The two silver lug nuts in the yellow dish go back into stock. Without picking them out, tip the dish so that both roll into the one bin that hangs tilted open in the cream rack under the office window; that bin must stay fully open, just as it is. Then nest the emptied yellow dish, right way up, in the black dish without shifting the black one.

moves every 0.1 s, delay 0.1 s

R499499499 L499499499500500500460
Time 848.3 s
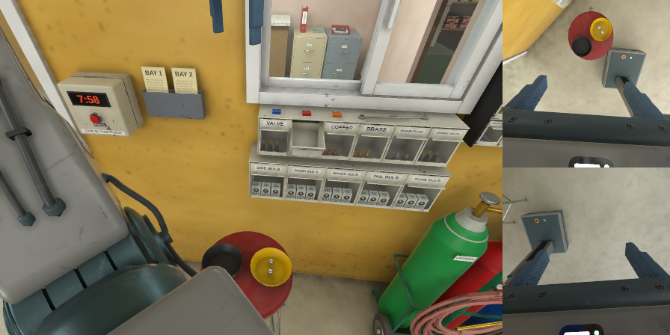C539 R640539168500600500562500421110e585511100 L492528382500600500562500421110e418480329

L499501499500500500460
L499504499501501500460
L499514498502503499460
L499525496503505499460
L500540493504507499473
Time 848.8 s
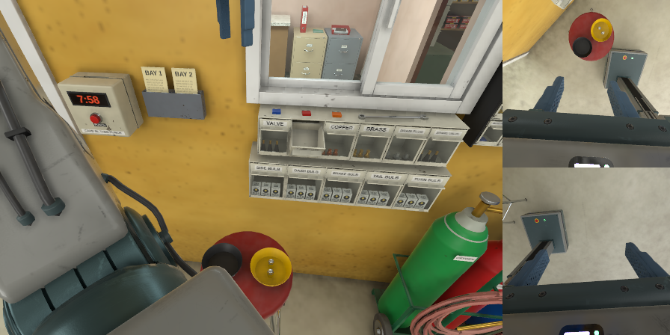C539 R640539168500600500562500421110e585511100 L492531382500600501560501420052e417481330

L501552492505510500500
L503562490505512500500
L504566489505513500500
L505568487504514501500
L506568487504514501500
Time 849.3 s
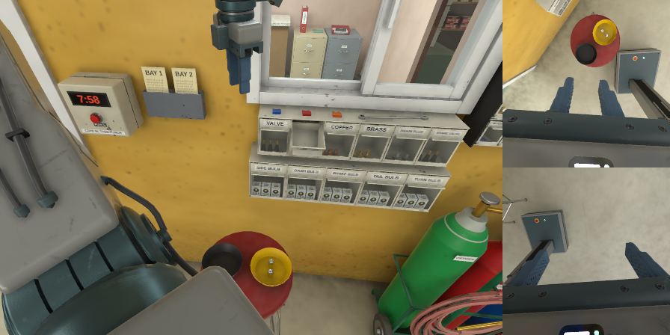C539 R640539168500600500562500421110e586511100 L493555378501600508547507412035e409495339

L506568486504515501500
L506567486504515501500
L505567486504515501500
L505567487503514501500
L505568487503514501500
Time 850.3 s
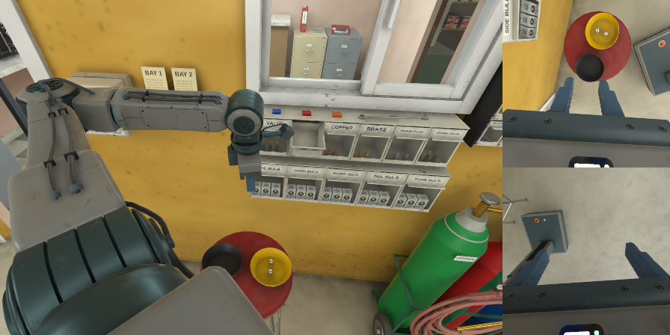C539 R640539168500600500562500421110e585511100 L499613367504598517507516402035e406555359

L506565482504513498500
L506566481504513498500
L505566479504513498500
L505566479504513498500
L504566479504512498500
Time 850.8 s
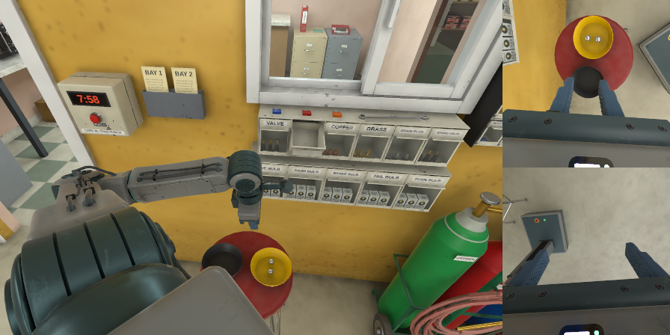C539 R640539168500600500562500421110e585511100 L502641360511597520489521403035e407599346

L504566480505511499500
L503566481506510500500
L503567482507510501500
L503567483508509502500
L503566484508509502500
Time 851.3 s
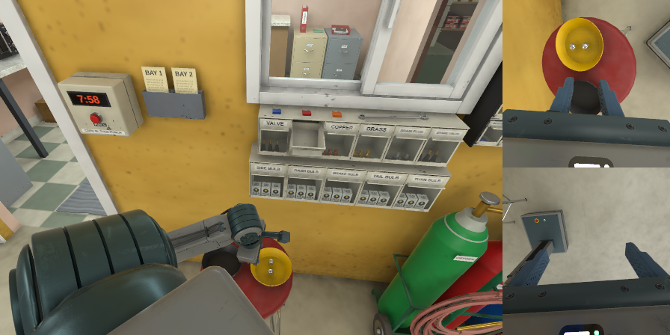C539 R640539168500600500562500421110e586510100 L504670352515596525473529408035e410630315

L503560486509508502500
L503552489508508502500
L503539492507506501500
L502526496505504501500
L501514498503502500500
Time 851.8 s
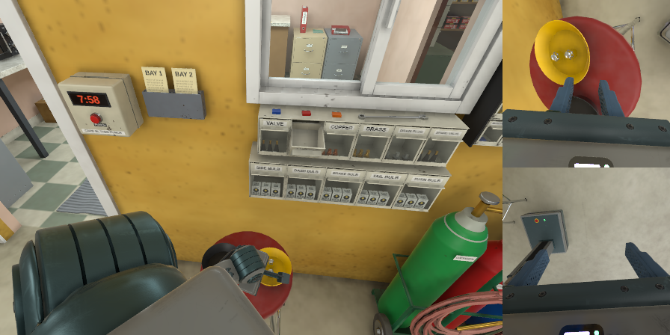C539 R640539168500600500562500421110e585510101 L505693347516593534463537415035e417644286

hold
hold
hold
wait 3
L498498500
hold
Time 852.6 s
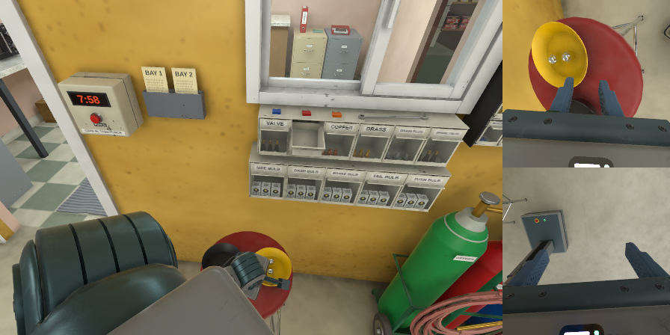C539 R640539168500600500562500421110e585510101 L506695347516592535462539416035e419645282

hold
hold
L501506503
L502514506
L505525510
L507534514
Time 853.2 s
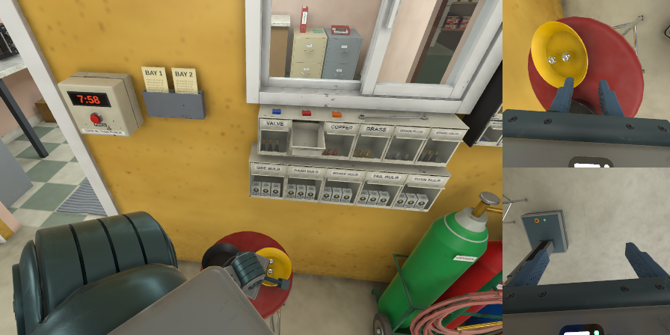C539 R640539168500600500562500421110e585510101 L506697348516592535462539416035e419645282

L508539516
L507540515
L505533513
L503526510
L502517507
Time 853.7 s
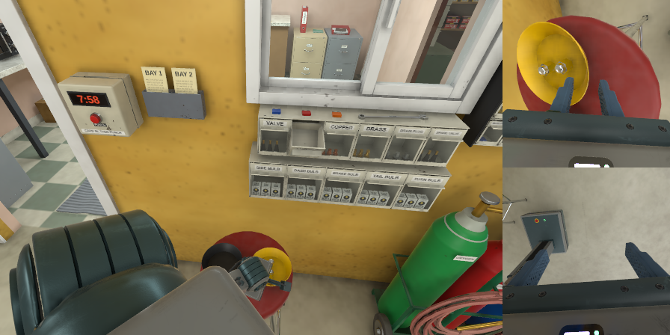C539 R640539168500600500562500421110e585510100 L509712353516592535462539416035e427649283

L501512505
hold
hold
hold
L499500500501500500465
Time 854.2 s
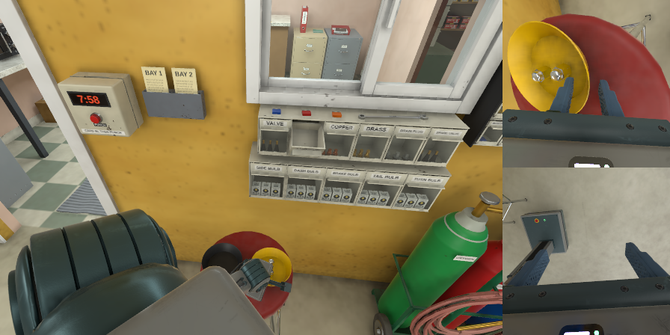C539 R640539168500600500562500421110e585510101 L510717356516592535462539416035e430650284

hold
hold
L499499500
hold
hold
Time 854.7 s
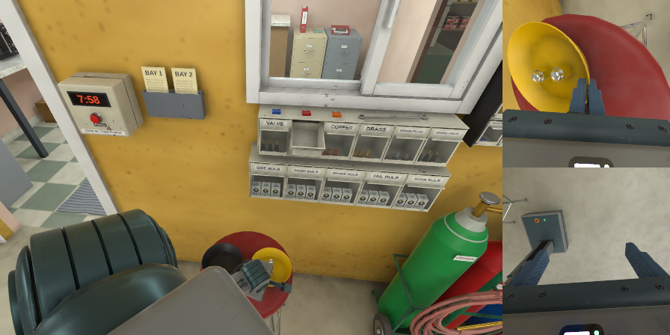C539 R640539168500600500562500421110e585510101 L510718356516592536462539416002e430650283

L499498500
L499496500
L499491500
L499482500
L499474500
L499469500
L500469500
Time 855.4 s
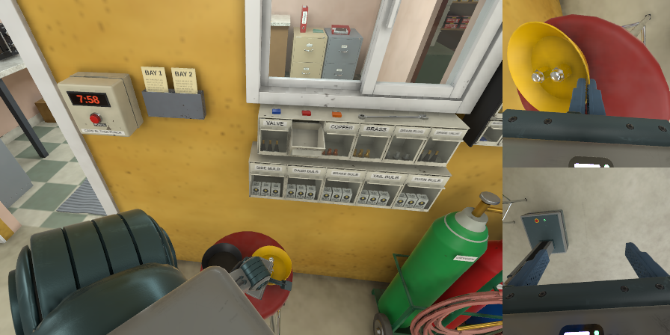C539 R640539168500600500562500421110e585510100 L510713355516592535462539416002e428649284

L499474500
L499482500
L499489500
hold
hold
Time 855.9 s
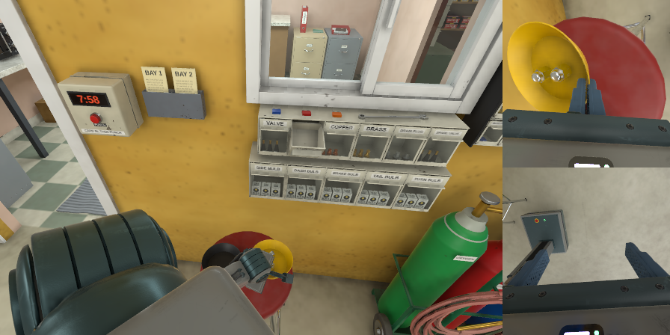C539 R640539168500600500562500421110e585510100 L510704355516592535462539416002e426648286

hold
hold
L499491500
L500482500501501499500
L504467500500502498500
L507456501500503497500
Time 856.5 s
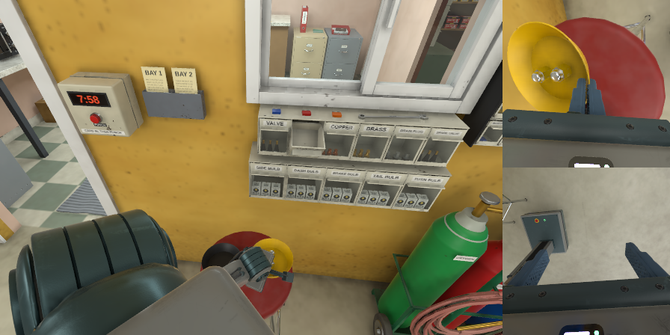C539 R640539168500600500562500421110e585510100 L510702355516592535461539416002e425647287

L514445501499505496500
L518438502499507496500
L524435503498509495500
L527434504497510494500
L529434505497511493500
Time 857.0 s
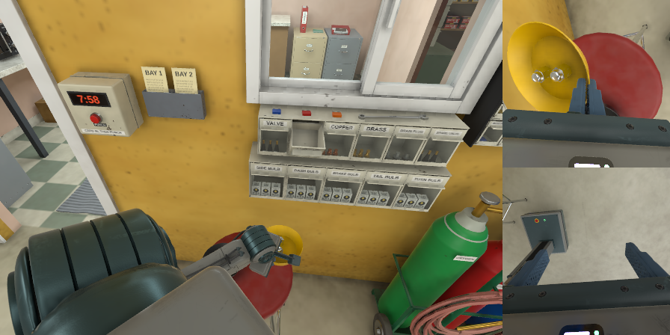C539 R640539168500600500562500421110e585510100 L516680356523592532457539419002e424645298

L530434505497512493500
L531434506496512492500
L531435507495513492500
L531435508495512493500
L531435509495512493500
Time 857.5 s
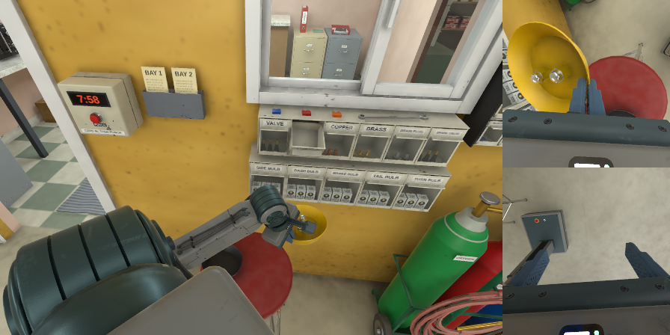C539 R640539168500600500562500421110e585511100 L529653358536591521447538424002e431640319

L530435510495512493500
L528434510495511493500
L524433511495510493500
L520432511495508494500
L513431513496506495500
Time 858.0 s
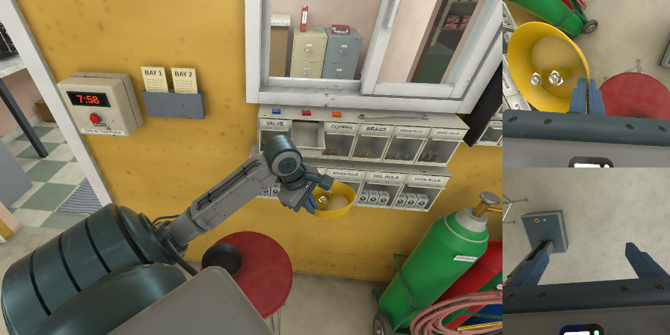C539 R640539168500600500562500421110e585511100 L542627362546589506438537431002e446632339

L506431515496502495500
L497433520497497496500
L491438526498493496500
L499453536497491495500
L513471546495491493500
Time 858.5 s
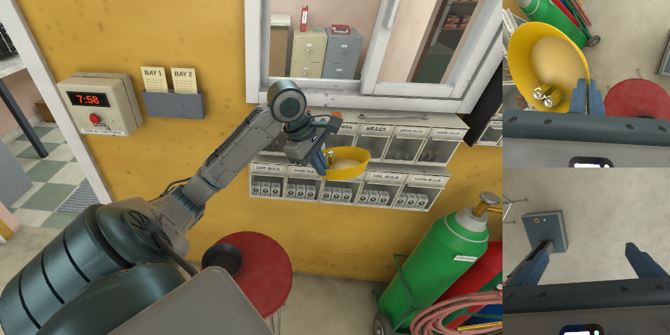C539 R639539167500600500562500421110e585511100 L544599369551586500439536430002e455617355

L527487548491491490500
L532495545489491487500
L528497536488490485500
L518494527488488484500
R496498498 L507491518488487483500
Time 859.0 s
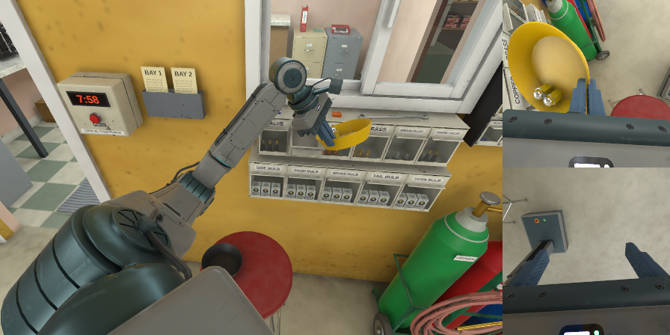C539 R640539168500600500562500421110e585511100 L553592387562578496453533418002e461612359

L500489514489487483500
R496498498 L496488511489488482500
L495489510489488482500
L494489509489490481500
L492489508489491480500
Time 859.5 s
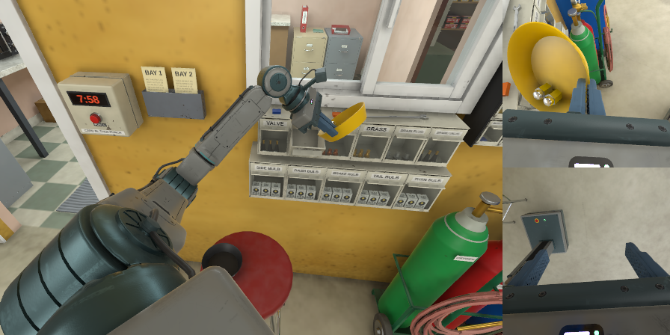C539 R639539167500600500562500421110e585511100 L556589394580560496476525406002e449609360

L490489507490493480500
L488490506491494480500
L488491505491496480500
L488492505492497481500
L489493505492498482500
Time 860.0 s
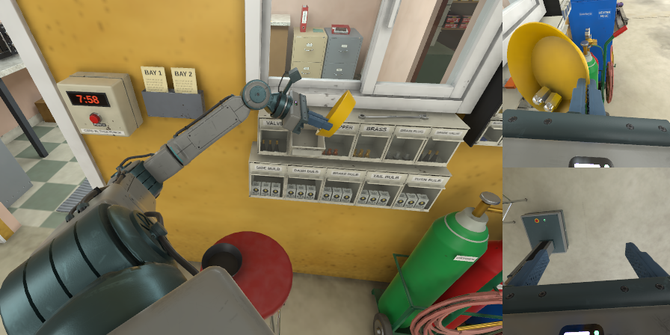C539 R639539168500600500562500421110e585511100 L552585397594535497492515401002e428602358

L489494505493499483500
L490494504493499484500
L489494504493499484500
L489495503493499484500
L488496503494500484500
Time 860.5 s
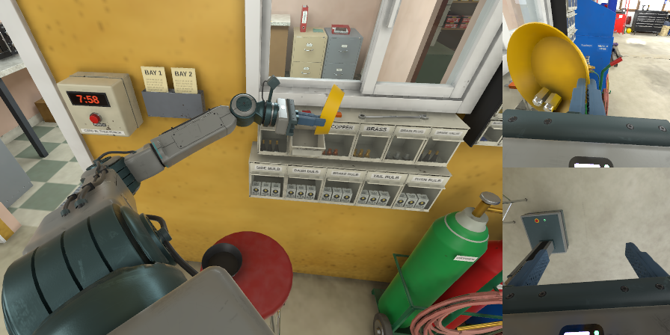C539 R640539168500600500562500421110e585510100 L548583400599511496496504400002e418597355

L489496503494500484500
L490496503494500485500
L491497503495500488500
L493498503496500491500
L495498501498500494500
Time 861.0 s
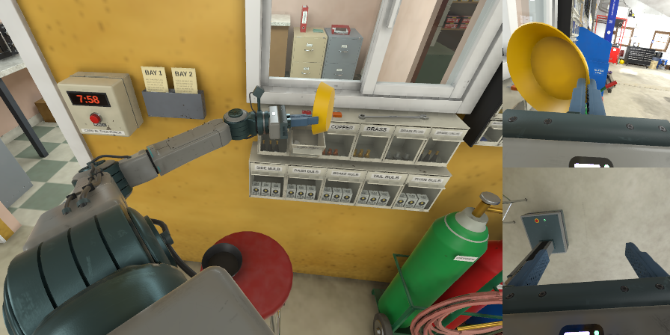C539 R640539168500600500562500421110e585510100 L544583402599489497496496400002e415598353

hold
hold
hold
hold
hold
